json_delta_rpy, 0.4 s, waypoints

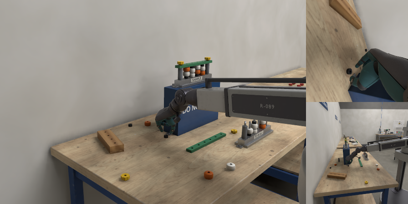R 674 -374 36, 0 -43 -90, 100 0 0, 14, tips 15 24 122, 15 70 123, 6 36 87, -8 31 79, -18 32 70. Base. Camera 209 807 526, 39 -88 -27, -91 -41 0

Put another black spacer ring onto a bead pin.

{"arm": {"position": {"x": -0.3, "y": 0.5, "z": -21.7}, "rotation": {"roll": 0.0, "pitch": 0.1, "yaw": 0.0}, "grip": 0.03, "thumb": {"thumb_x": 0.1, "thumb_y": 10.0, "thumb_z": 0.0}, "index": {"index_x": 0.5, "index_y": -8.7, "index_z": -1.0}, "middle": {"middle_x": 0.0, "middle_y": 0.0, "middle_z": 0.1}, "ring": {"ring_x": 0.0, "ring_y": -0.2, "ring_z": -0.3}, "little": {"little_x": -0.2, "little_y": 0.0, "little_z": 0.3}}, "base": {"forward": 0.0, "left": -0.2, "turn_left": 0.0}}
